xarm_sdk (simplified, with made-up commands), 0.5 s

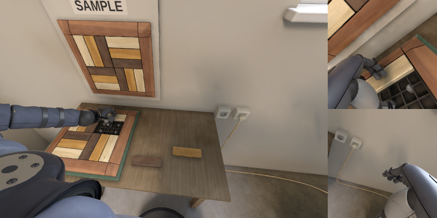R 376 -364 385, 0 0 -100, 100 0 0, 96, tips 15 -12 123, 21 106 124, 4 106 125, -13 107 122, -28 104 102. L 438 506 45, 14 4 -99, -94 -32 -15, 51, tips 15 -13 125, 23 -79 125, 6 -79 124, -10 -40 66, -22 -39 60. Base. Head 24 47. Camera 117 28 656, 63 28 -73, 41 -91 0
right.set_servo_cartesian([375.8, -363.7, 385.3, 179.8, -0.1, 90.0])
right.set_gripper_position(850)
right.move_thumb(14.9, -12.0, 123.1)
right.move_index(21.1, 105.6, 124.2)
right.move_middle(3.9, 106.3, 125.3)
right.move_ring(-12.5, 106.7, 121.6)
right.move_little(-28.1, 104.4, 102.2)
left.set_servo_cartesian([438.2, 506.0, 45.0, -171.3, -0.3, -71.4])
left.set_gripper_position(454)
left.move_thumb(15.1, -12.8, 124.6)
left.move_index(23.5, -79.0, 124.6)
left.move_middle(5.7, -79.2, 124.0)
left.move_ring(-9.8, -40.0, 65.8)
left.move_little(-21.7, -39.4, 59.5)
base.move(0.0, 0.0, 0.0)
head.move(24.0, 47.0)

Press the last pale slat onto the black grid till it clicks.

right.set_servo_cartesian([380.6, -360.1, 385.7, 180.0, 0.0, 90.0])
left.set_servo_cartesian([437.1, 462.9, 64.6, -174.9, 0.0, -71.6])
left.set_gripper_position(475)
left.move_thumb(15.2, -12.9, 124.6)
left.move_index(23.6, -80.8, 125.6)
left.move_middle(6.6, -81.3, 125.7)
left.move_ring(-9.8, -39.9, 65.8)
left.move_little(-21.2, -39.4, 58.9)
base.move(0.2, 0.0, -0.1)
